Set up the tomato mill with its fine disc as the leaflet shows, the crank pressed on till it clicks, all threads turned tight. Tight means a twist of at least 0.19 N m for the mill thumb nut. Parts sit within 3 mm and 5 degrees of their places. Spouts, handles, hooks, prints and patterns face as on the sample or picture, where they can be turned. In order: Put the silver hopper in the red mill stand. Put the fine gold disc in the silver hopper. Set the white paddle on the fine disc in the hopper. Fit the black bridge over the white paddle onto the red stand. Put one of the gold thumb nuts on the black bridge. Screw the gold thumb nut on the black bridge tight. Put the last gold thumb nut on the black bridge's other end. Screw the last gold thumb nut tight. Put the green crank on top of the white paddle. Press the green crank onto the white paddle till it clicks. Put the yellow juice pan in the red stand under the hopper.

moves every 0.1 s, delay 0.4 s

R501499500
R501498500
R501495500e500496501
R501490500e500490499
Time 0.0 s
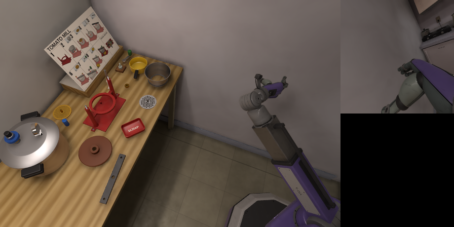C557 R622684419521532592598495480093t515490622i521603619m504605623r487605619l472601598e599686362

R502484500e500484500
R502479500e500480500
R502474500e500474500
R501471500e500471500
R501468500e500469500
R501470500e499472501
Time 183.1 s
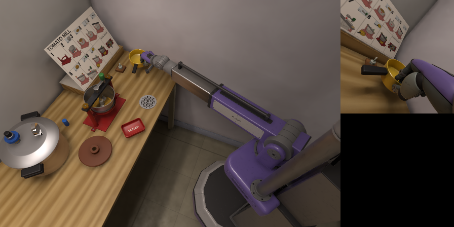C557 R463746505474591533443458571000t515542621i523556621m506555622r492528565l483531556e513709454

R501498499500500501500t508536476i497486495m498480487r500501498
hold
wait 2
R509491492500499500500
R518484484500498500500
R528475474499497499500
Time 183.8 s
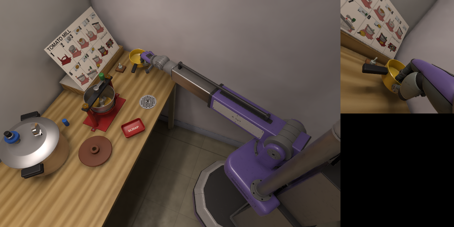C557 R463746505473591533443458571000t516542621i522556621m507554622r492529564l483531556e513710454

R533471469498496499500
R534468465497496498500
R533469462497496498500
R529471457497495498500
R525475453497495498500
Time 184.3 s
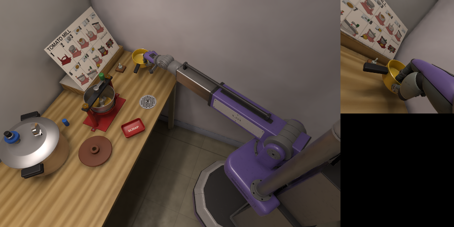C557 R470740498474591531441459569000t516542621i521556621m507554622r492529564l483531556e519705449

R519480448497495497500
R512485445497495497500
R504492443497494497500
R497498443497494497500t505535476i499486495m498481488
R489505444497495497500
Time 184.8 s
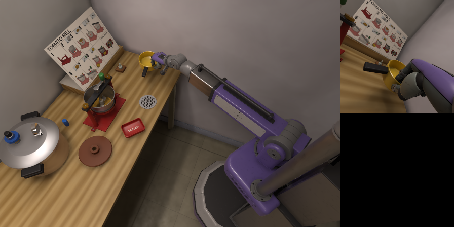C557 R483727478475594525434465567000t516542621i521556621m507554622r492529564l483531556e534692434

R483510446497496497500
R479514448497496498500
R477516449498495498500
R476516450498495498500
R476516450498496498500
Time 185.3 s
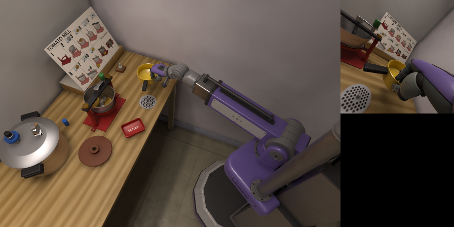C557 R482726451478596519427471562000t516542621i521556621m505554622r492529564l483531556e537688414

R476516451497496498500
R476516451497496498500
R477515453498496498500
R479515456498496498500
R483511464
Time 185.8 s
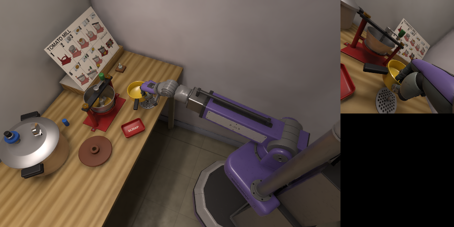C557 R470734427481597514422476558000t515542621i522556621m505554622r492529564l483531556e527692397

R487508474499498499500
R493504485499498500500
R498501493t504535477i499487495m499481489
hold
hold
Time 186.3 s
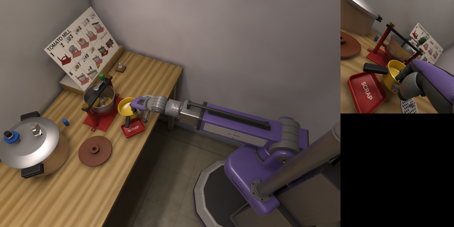C557 R459742407484598510418481555000t515542621i522556621m505554622r492529564l483531556e517697383

R501498500
hold
hold
R494506504499498499500
R486513507497495498500
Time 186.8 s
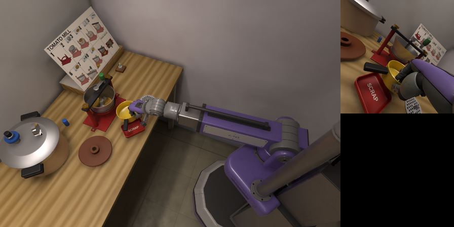C557 R458743404484598509417482554000t515543621i522557622m506554622r492529564l483531556e515698380

R478515510497494498500
R475511511
R473507511500498501500i499486495m498480487
R473506511501499503500
R475507511502500506500
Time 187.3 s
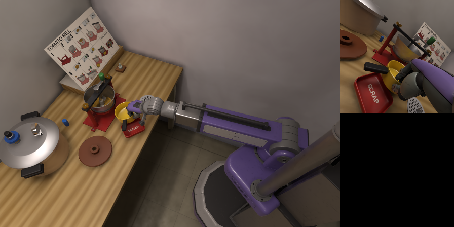C557 R454746405486599506415485551000t515543621i522557622m506554622r492529564l483531556e512700383

R477510510503500509500
R481514508505500513500
R486516506506500514500
R494511503504500510500i498487496m498480488
hold
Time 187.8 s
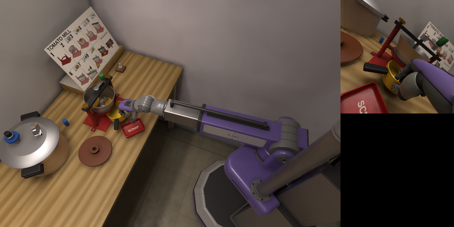C557 R441751411482598506414482548000t516543621i523557622m506554622r492529564l483531556e500705389

hold
hold
R501498500500500501500
hold
hold
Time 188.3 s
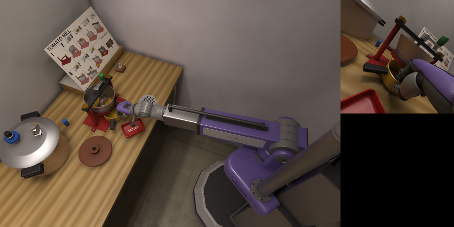C557 R436757413469594512418467547000t515542621i523557622m506554622r492529564l483531556e500715390

Rt501519490i500493498m499489494r500500499
Rt500501500i500501500m500499500r500500499l501500500
Rt500499500m500501500r499500500l499500500
Rr499500500l499500500
Rt500500499i500501500m500501499r500500499l500500501
Ri500501500r501500500l501500500
Rt500496500i500505501m500505500l501500501
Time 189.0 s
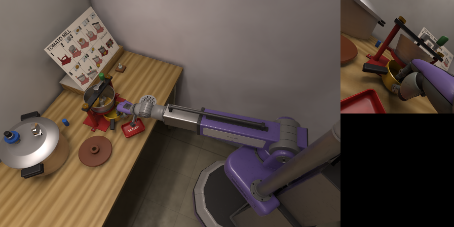C557 R436757413468594512418467547000t516541621i523557622m507555622r492529564l483531556e500715390

Rt499490500i500509501m499507501r500500505l500500507
Rt499491500i501508500r499501509l500499508
Rt500495500i501503500l500500506
Rm500501500r499502506l500500506
R501499500i500498500r500501503
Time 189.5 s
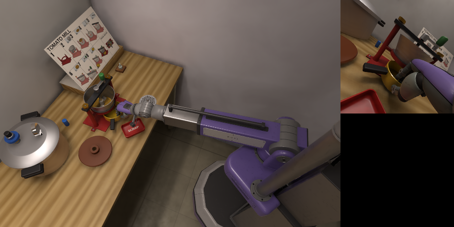C557 R436756413468594512418466547004t516539621i523560622m507557622r492529565l483531556e500715390

R501498499501500501500i500497500r500501503l500501503
R502495499502500503500r500501502l500501503
R506487498503501506500
R512475496504501508500r500500501l500501502
R511469492506498505500l500501502
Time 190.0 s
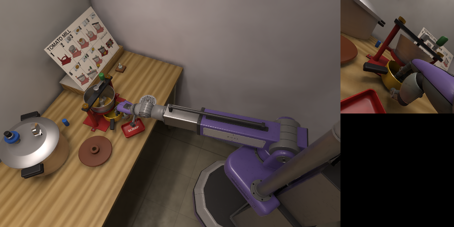C557 R436756413468594512418466547020t515530621i524567623m506564623r491531575l483531566e500715390

R505471487507494497500l500501502
R496480485509490490500t500496501i500504500m500505500
R492487483510488486500t500493501i500508500m500508500
R490493484511488486500t500491500i500509500m500509500
R490497484511488486500
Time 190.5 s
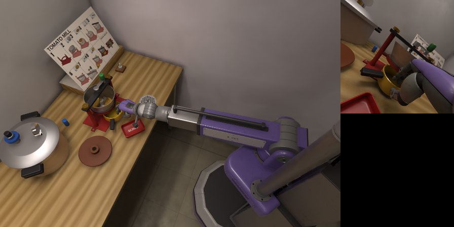C557 R438749412461590517421457544018t515530621i524564623m506564623r491531578l482532569e506712386

R489500484511488487500
R489501484511488487500t500499500
R490504484512488487500
R490506483513488488500
R490508484513488489500
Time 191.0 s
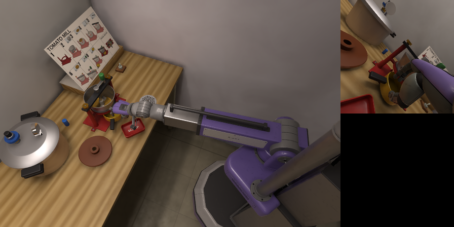C557 R436743405474593525409468525034t515523622i524572623m506572623r491531578l482532570e499703382

R491509484512489490500
R493509487511491491500
R494508489509493493500
R497505493506495496500
R499502497503497498500
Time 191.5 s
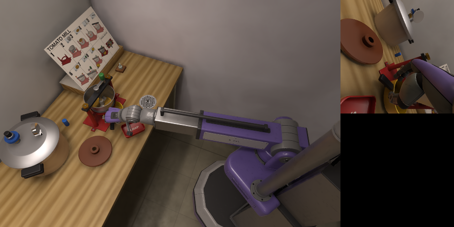C557 R430746397489590542401488499038t515521622i524574623m506574623r491531578l482532570e488701375

R500500499
hold
hold
hold
R500505504
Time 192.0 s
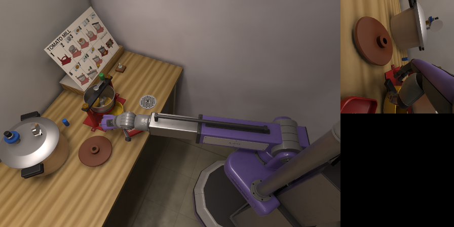C557 R427749393493585552401499488038t515521622i524574623m506574623r491531578l482532570e483704370

R500512507500501500500
R499515509
R499512507500501500500
R500506505
R501502502
hold
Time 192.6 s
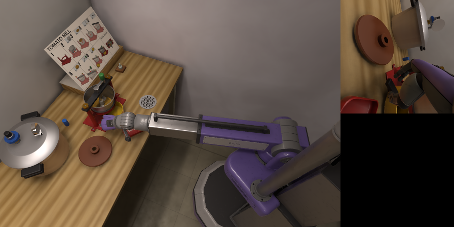C557 R427752394493585553401500487038t515521622i524574623m506574623r491531578l482532570e482706371

Rt500502500i500498500m500498500
Rt500505500i500495500m500495500
Rt500505500i500495500m500495500
Rt500504500i500494500m500495500
Rt500504500i500494500m500495500
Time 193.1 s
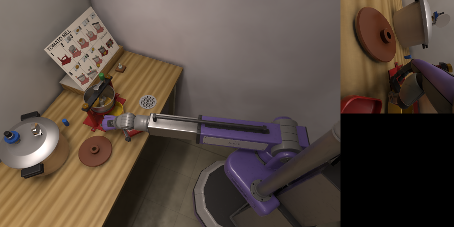C557 R426755396494585553401500488038t515521622i524574623m506574623r491531578l482532570e482709372

Rt500504500i500494500m500495500
Rt500504500i500494499m500495500
Rt500504500i500494499m500495500
Rt500499500i500499500m500494500
Rt500506498i499499500m500498499r500500499
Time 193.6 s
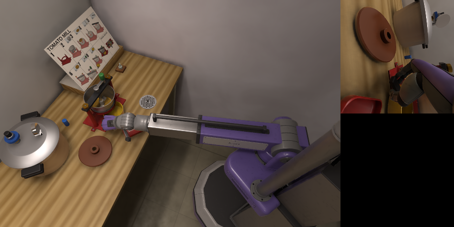C557 R426755396494585553401500488023t515528622i524566623m506566623r491531578l482532570e482709372

Rt501513496i499496499m500496498r500499496l501499497
Rt502518494i499493498m500495496l501499496
Rt502516495m499493497r500499496
Ri499491498m499492497r500499496l501499496
Rr500499496l501500496
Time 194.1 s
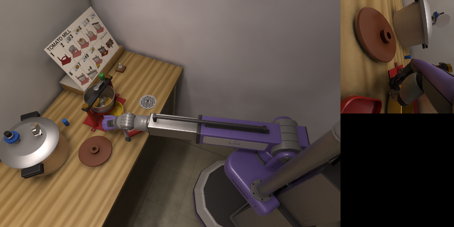C557 R426755396494585553401500488019t515528622i523562623m506562624r491531578l482532570e482708372

Rt501515495r500499496l501500496
R501499501500499500500r500499496l501500496
R504499505500494500500r500499496l501500496
R507499509500487500500r500499496
R509499513500482500500r500499496l500500497
R509499514500480500500
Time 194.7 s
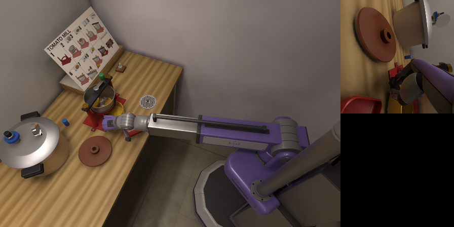C557 R426755396494585553401500488017t515530622i524562623m506562623r492530572l483531563e482709372

R509499515500479500500r500500497
R510499515500479500500
R509499515500479500500
R509499515500479500500r500501498
R509499515500479500500
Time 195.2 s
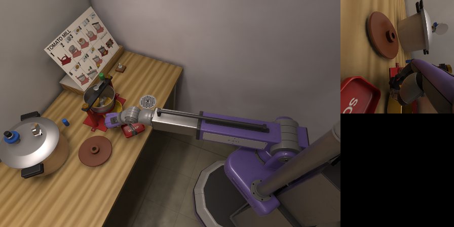C557 R429755400483585550405500468017t515530622i524562623m506562623r492528566l484531557e487708381

R509499516500479500500
R509499516499479500500
R509499516499479500500
R509499515500478500500
R508498515500479500500
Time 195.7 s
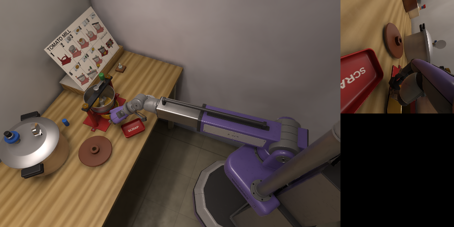C557 R432755407467585542422500438017t515530622i524562623m506562623r492529565l483531556e492708397

R508498514500481500500
R507499512500484500500
R505499508500490500500
R502499503500495500500
hold
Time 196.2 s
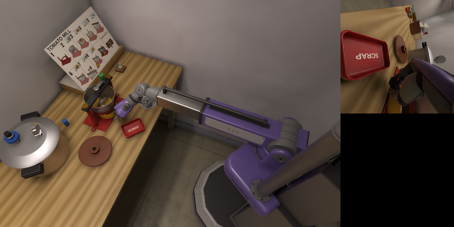C557 R436755413454585527448500414017t515530622i524562623m506562623r492529565l483531556e493709414

hold
hold
R496498501
R492498501
R492499501
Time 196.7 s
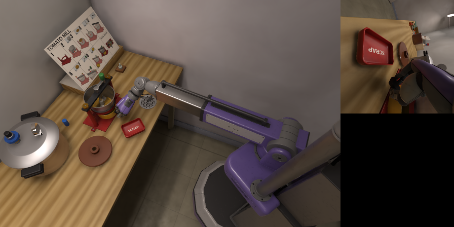C557 R437755416450585520462500407017t515530622i524562623m506562623r492529565l483531556e491709421

hold
hold
R501498500
hold
hold
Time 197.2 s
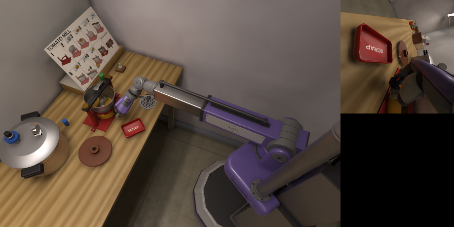C557 R435755417451585520462500407017t515530622i524562623m506562623r492529565l483531556e489709422

Rt500508498i499496499m500496499
Rt501500500i500501500m500499500r500500499
Rt500499500m500501500r500500499
Rr499500500
Rt500500499i500501500m500501499r499500500
Rt500499499m500501499r500500499
Rt500495500i500505500m500505500r501500500l500500501
Rt500492500i500509500m500509500r500500503l499501505
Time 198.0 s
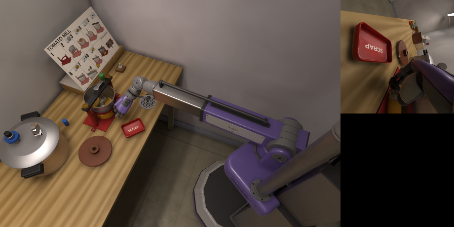C557 R434755417451585520462500407020t515528622i524564623m506564624r492529565l483531556e489709422

Rt500494500r499502509l500500505
Rt500498500l500500509
Rr499501506l500501507
Rr500501505l499501507
R503496499r500501503l500501505
R507490498r500501502
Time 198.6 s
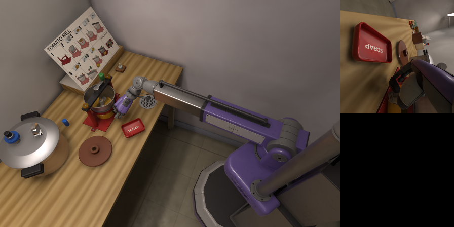C557 R434755417451585520462500407036t515521622i524572623m506573623r492530571l483531561e489709422

R514480495
R522471492l500501502
R528464489t500496500i500504500m500504500
R533462488t500493500i500508500m500508500
R532465488t500490500i500510500m500510500
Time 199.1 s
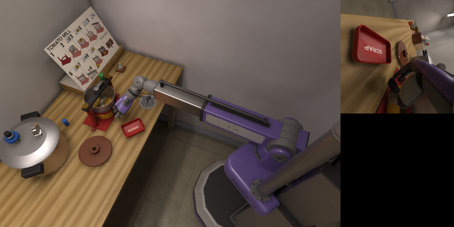C557 R435754417451585520462500407037t515522622i524573623m506573623r491531578l482532569e490708421

R527472490t500489500i500511500m500511500
R517481494t500490500i500509500m500509500
R509491497m500506500
hold
hold
